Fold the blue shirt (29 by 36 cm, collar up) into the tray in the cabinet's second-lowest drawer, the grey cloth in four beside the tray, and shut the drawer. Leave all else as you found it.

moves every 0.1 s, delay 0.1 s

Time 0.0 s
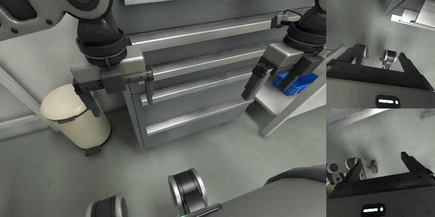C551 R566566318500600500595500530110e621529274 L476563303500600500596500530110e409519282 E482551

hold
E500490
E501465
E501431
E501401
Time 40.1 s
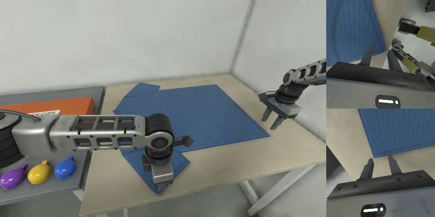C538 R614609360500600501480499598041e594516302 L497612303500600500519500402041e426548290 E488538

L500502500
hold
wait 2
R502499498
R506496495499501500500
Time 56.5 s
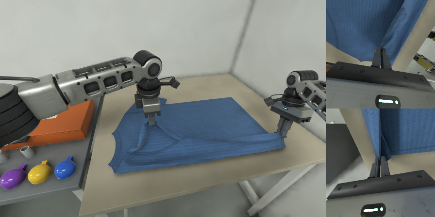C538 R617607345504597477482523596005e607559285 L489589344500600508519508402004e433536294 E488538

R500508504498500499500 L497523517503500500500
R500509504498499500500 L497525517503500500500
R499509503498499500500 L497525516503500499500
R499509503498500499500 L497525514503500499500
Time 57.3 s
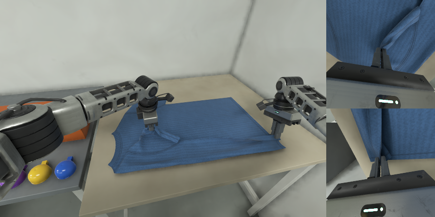C538 R617614348505596472481529594005e600560292 L487609356502599515519514403004e440546293 E488538

R500505500 L500515504
R500504500499500499500 L499513503
R500503500 L499509502501500500500
hold
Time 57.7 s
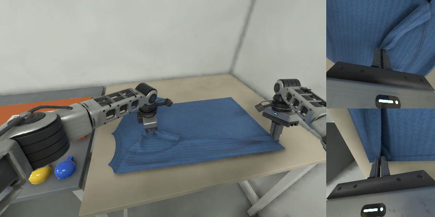C538 R617617348506595470482531593005e599560294 L486616358502599516519516403004e442550292 E488538

R500500500 L500501500
hold
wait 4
R500499499 L501495496
R500498498501500501500 L501490492499500500500
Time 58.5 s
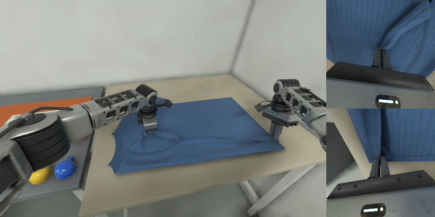C538 R617617348506595470482531593005e598560294 L486617358502599517519516403004e442550292 E488538

R501497497502500501500 L501485488498499500500
R501497496503500501500 L503481484
R501496496503500501500 L504477481498500501500
R501495496503500500500 L504475479497500501500
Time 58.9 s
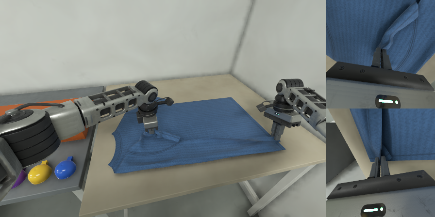C538 R617616347505596473481528594005e601561291 L487611353502599516519515403004e437548292 E488538

R501495495503500501500 L504474479497500500500
R501496495503500501500 L503475478497500500500e489485501
R501496495503501501500 L504475478497500500500
R502496494503501501500 L504476478497500501500
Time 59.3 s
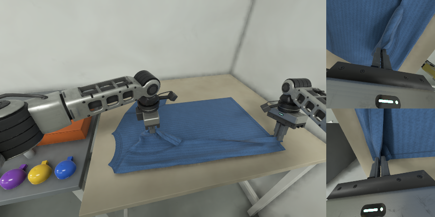C538 R617614345504597477481523595005e606561286 L489600344502599512519511403004e431542293 E488538

R502496494503500500500 L505477477497500501500
R501496495502500500500 L504478475497500500500
R501496495502500501500 L504479474496500500500
R501496494 L505479474496500501500
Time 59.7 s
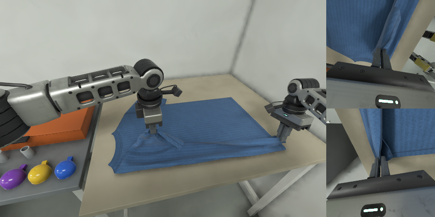C538 R618612342504598481482519596005e610560281 L491590334501600508519508402004e428537293 E488538

R502496494502500500500 L506480473497500501500
R501496494502500500500 L505481473497500500500
R501496494502500501500 L504482473497500500500
R501497494e505498495 L505484473497500500500e499490500
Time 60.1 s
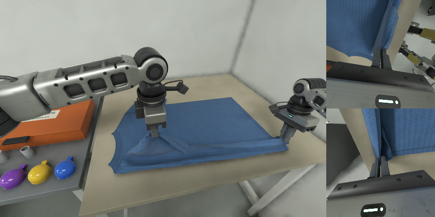C538 R618610340503599484481516597005e613559276 L493581322500600503519503402004e426534292 E488538

R502497494501500500500e506495492 L505491474
R501497495501500500500 L504497477498500500500
R501498496501500500500 L504502481
R501500497 L503504486
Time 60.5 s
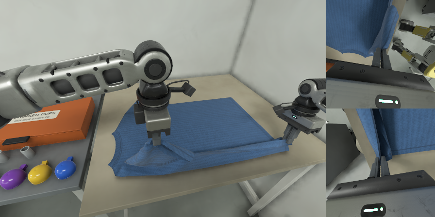C538 R619609337502599486481514597005e616557273 L494577311500600500519500402004e425532292 E488538

R501500498 L502503492
hold
hold
hold
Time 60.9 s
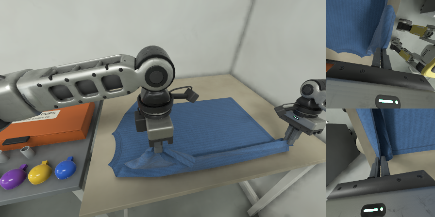C538 R619609336502599486481514597005e616557272 L495578307500600500519500402004e425533292 E488538

hold
R500501501 L499501504
R499501502499500500500 L498503509
R499502502 L498505513
R499502503499500500500 L497506516
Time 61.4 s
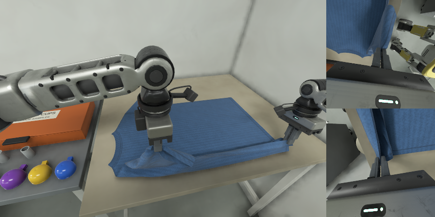C538 R619609337502599486481514597005e616557272 L495578309500600500519500402004e425533292 E488538

R500502504498500499500 L496508519
R499502504498500499500 L496510522
R499503504498500500500 L496511523
R499503504498500500500 L496512521
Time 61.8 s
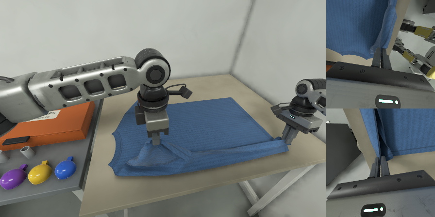C538 R619610338503599484481517597005e614558275 L494582317500600499519499402004e426535292 E488538

R499503504498500499500 L496514520
R499503504498500499500 L496515520
R500503504498500499500 L496516519
R499504504498500500500 L497517519
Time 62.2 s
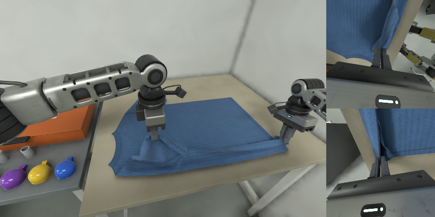C538 R618611340504598481481520596005e611560279 L492588326500600499519499402004e428537293 E488538

R499503504498500500500 L497517519
R499503504498500499500 L496517519
R499503504498500499500 L496517519501500500500
R499504504498500499500 L497517518502500500500
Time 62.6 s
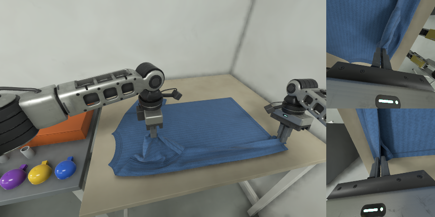C538 R618613342504597478482523596005e608561282 L490595334500600499519499402004e431541293 E488538

R499504504498500500500 L497518518503500500500
R500503504498500500500 L497519517503500500500
R499504504498500499500 L497520517503500500500
R499504504498500499500 L497520517503500500500
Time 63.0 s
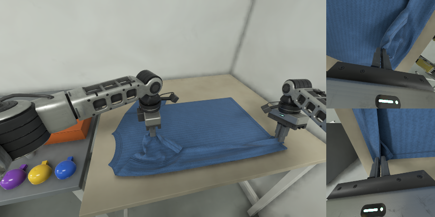C538 R618614343504597474482526595005e605561286 L489603342500600502519502402004e435544293 E488538

R499504504498500500500 L498519516504500499500
R500503503498500500500 L497519516504500499500
R500503503 L497517515503500499500
R499503503499500499500 L498515513502500500500
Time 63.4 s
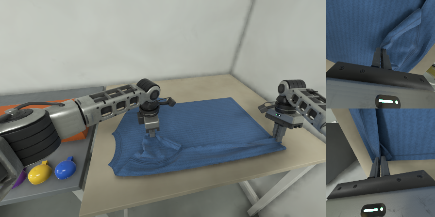C538 R617616345505596471482529594005e602561290 L488611349501600507519507402004e439548293 E488538

R500503502499500499500 L499512510502500500500
R500502502 L499508507502500500500
L499504504
hold
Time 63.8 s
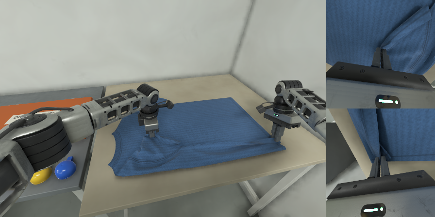C538 R617617346506595470482530594005e600561292 L487617354501599510519510402004e443551292 E488538

hold
hold
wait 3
L500500504502500500500
R500500501 L500500508504500499500
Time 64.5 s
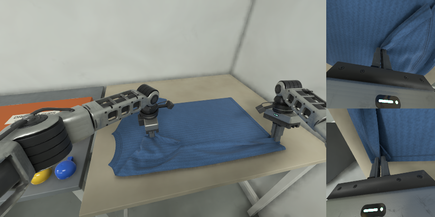C538 R617617346506595470482530594005e600561292 L487617354501599510519510402004e443551292 E488538

R500500502501500501500 L500500510505500499500e499497501
R499500503503500501515 L500501510504500499516
R499500504505500501500 L499500509504500499500
R499500506507500501511 L499499508505500499526
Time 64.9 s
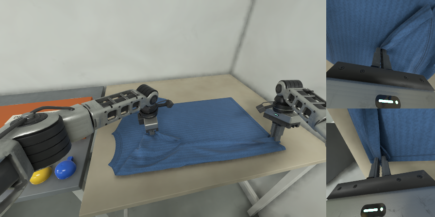C538 R617617347505596472482528594020e601561291 L487617358502599516519515403004e443550292 E488538

R499500508507500501500 L498499508505500500500
R499500508507500502500 L498499509505500500500
R498500508507500502500 L498499509504500499500
R498501508507500501500 L498500509503500499500
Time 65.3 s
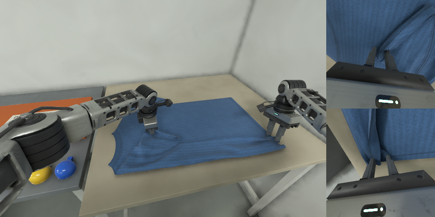C538 R616617350503598482481518597031e603562289 L487617362503597523519522404030e442550292 E488538

R497502511508500501500 L497500512504500500500
R497502515508500502497 L497500515506500499500
R497501516508500502500 L497500516507500499500
R497500517507500501500 L497501517507500499500
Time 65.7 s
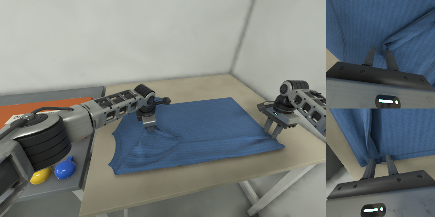C538 R615618355501600493481507598028e604562287 L485616367505595529519528406030e443550292 E488538

R497499517506500500500 L498499517507500499500
R496499517505500499500 L497498517507500499500
R496497517505500499500 L496496517507500499500
R497495517504500498503 L496494516507500499500
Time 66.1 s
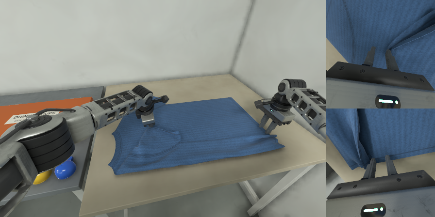C538 R614617362501600503481497598028e601562289 L484616374506592539520537409030e444551292 E488538

R497490516504500498500 L497490514506500499500
R497484513505500499500 L497484512505500499500
R498476510505500499500 L496476504
R499469507504500498500 L494469495e475482503
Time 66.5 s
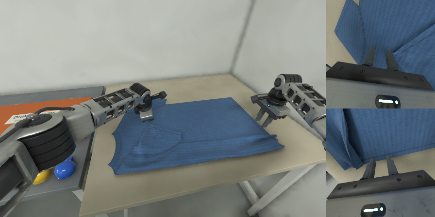C538 R613613369503600509481491598031e599561292 L483612380507588547521545413030e444550292 E488538

R500465503503500498500 L488466487498500500500e468479502
R500466500503500499500 L482466481496500501500e465480499
R500468500 L479468478495500501500e465482496
R500472500502500500500 L477472478495500500500e466483494
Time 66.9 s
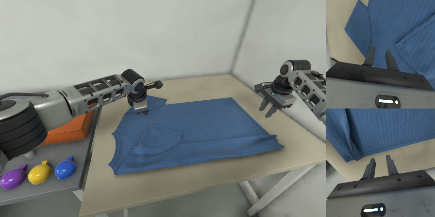C538 R612599371505599515481486597031e602557292 L478598376507589546520543412030e431542293 E488538

R500479500 L479479481496500500500
R500486500 L484486484497500501500
L492493491
R500499500 L498499497499500500500
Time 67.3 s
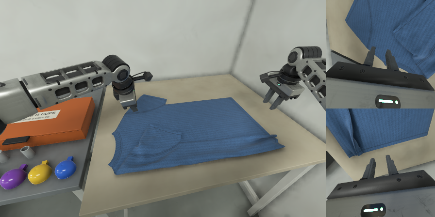C538 R612589371505598517481485597031e603554292 L469588367506591541520539410030e419536290 E488538

hold
hold
R496500499500502501500 L498500499500498499500
R490499498500504502500 L496499498500495498500
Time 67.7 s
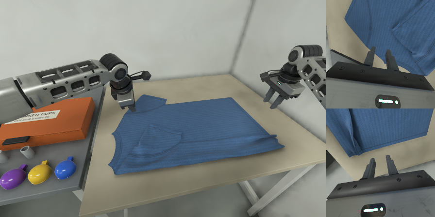C538 R612589371505598517481485597031e603554292 L469588367506591540520538410030e418536290 E488538

R485499496501506502500 L495499498500493498500
R482499496501508503500 L495499497500491497500
R479498495501510504500 L493498496501489496500
R474498494501511505503 L491498495501487496503
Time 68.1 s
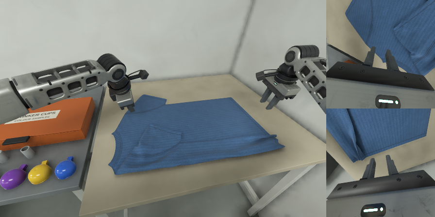C538 R607588369503598517490483598031e603556291 L467587366505591541530537412030e416536289 E488538

R472498493501512505500 L491498495500486495500
R471498493501513505500 L491498494500486495500
R470498493501514506500 L490498494500486495500
R469497493502514506500 L489498494501485495500
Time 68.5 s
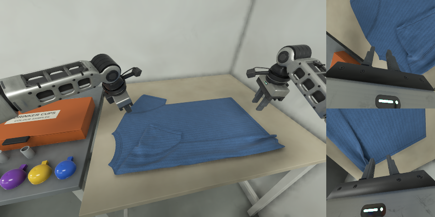C538 R595587366500598519509481598034e603560289 L463586363503590542550535421033e412537287 E488538

R470497493502513506500e498507498 L490498494501485495500
R470498494501513506500e501502498 L490498494500485495500
R470498494501514506500e499502500 L491498495500485495500e493497496
R470497493501514506500e498503500 L490498495500485495503
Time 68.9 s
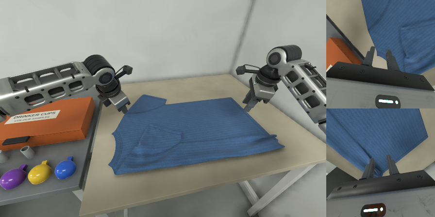C538 R581586364495597522530480593034e602563289 L458585361500590544569531435033e408537285 E488538

R470497493501513506500e498502500 L490497494501486495500
R470498493501513506503e499500501 L490498494501486495500
R470498494501513506500e497502502 L490499494500485495500
R470497494501513505500 L490498494500485495500
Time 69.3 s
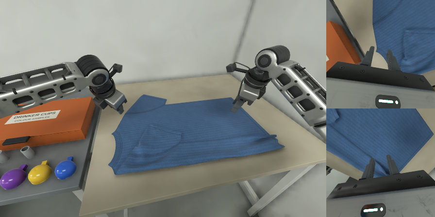C538 R570585361492597525548482586034e601564289 L454584359498590544582527450036e404537283 E488538

R470497493501514505500 L490498494500486495500
R470497494502514506500e495502504 L490498494500486495500
R471498494502513506500e496500504 L491498494501485495500
R471497493501513506500 L490498494501485495503
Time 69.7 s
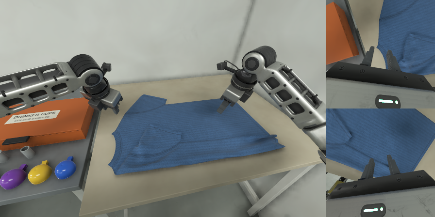C538 R555584358490595529568485572037e598566290 L450583356495590544594519472036e401537281 E488538

R470497493501513506500 L490498494500485495500
R470497494502514506503e490501507 L490498494500485495500
R471498494501514506500e490500508 L491498494500486495500
R471498494501513505500e487503508 L490498494501486495500
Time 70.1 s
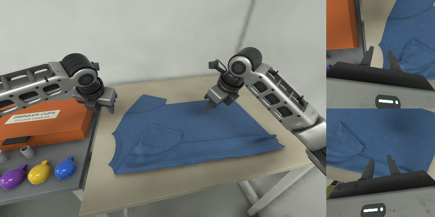C538 R542583355488593534582490557039e594567293 L445582353491590543599512495039e399538279 E488538

R471497494501512505500e486503508 L490499494500486495500
R474497494501512505500e489499508 L491499494500487496500
R478498494501511505500e490500507 L493498495500489497500
R481499496501509504500e491499506 L494498496501490497500
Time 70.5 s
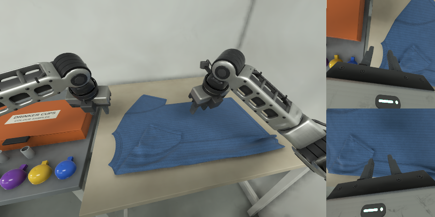C538 R530582353488592538592496540040e588568297 L441582351489590541599505515039e396538277 E488538

R485498497501507503500e492499505 L495499497501492497500
R488498497501505502500 L496500498500494498500
R494500498 L498500499
hold
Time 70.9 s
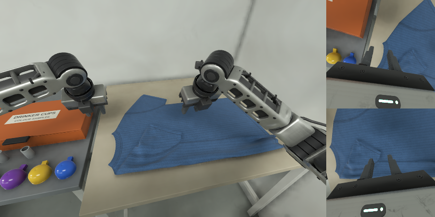C538 R523581351488591541596500529040e585568299 L439581349488591541596501528039e395539276 E488538

L500499500500500500500
hold
L500500500
hold
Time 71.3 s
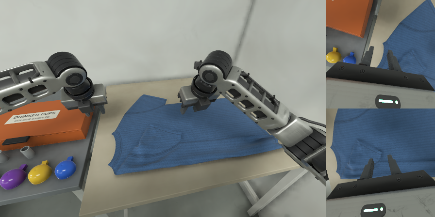C538 R523581351488591541596500529040e584568299 L439581349488591540596500529039e395538276 E488538

B500500497
B500500489
R500500500 B500500478
B500500466
R501500500 L501500500 B500500455
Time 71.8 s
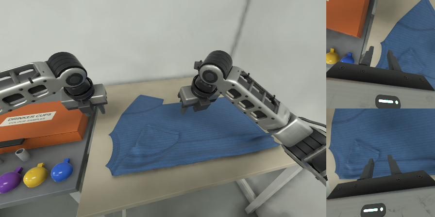C538 R523581351488591541596500529040e584568299 L439581349488591540596500528039e395539276 E488538

B500500445
R501500500 L501500500 B500500437
L501500501 B500500431
R501500500500501500500 B500500427
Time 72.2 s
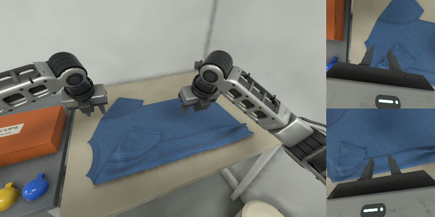C538 R523581351488591541596500529040e584568299 L439581349488591540596500528039e395539276 E488538

B500500424
B500500422
B500500423
B500500426
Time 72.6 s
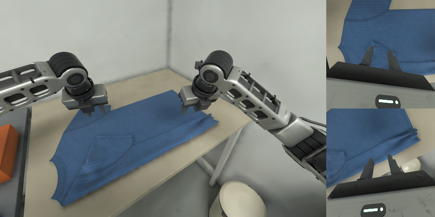C538 R523581351488591541596500528040e584568299 L439581349488591540596500528039e395539276 E488538

B500500431
B500500437
B500500445
R499500500 B500500454
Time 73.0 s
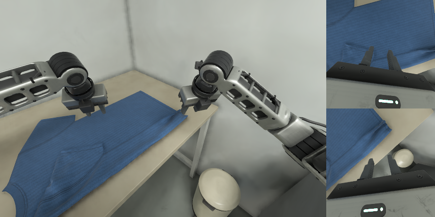C538 R523581351488590541596500528040e584568299 L439581349487591540596501529039e395539276 E488538

B500500465
R499500500 L499500499 B500500476
R499500500 B500500488
R498500500500499500500 L498500499 B504500497
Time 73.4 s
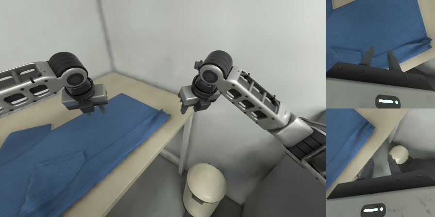C538 R523581351488591541596500528040e585568299 L439581349487591540596501529039e395539277 E488538

B516500501
B532500501
L500502503 B545500500
B553500500
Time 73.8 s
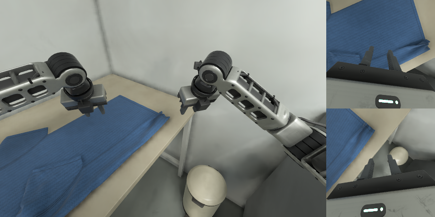C538 R522581351488590541596500529040e584568300 L439581349488590541596500528039e395539277 E488538

B557500500
B555500500
B547500500
B535500500
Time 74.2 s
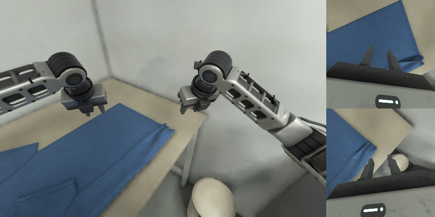C538 R522581351488590541596500529040e584568302 L439581349488591540596500528039e394539279 E488538

B521500500
B507500502
B499500511
B498500526
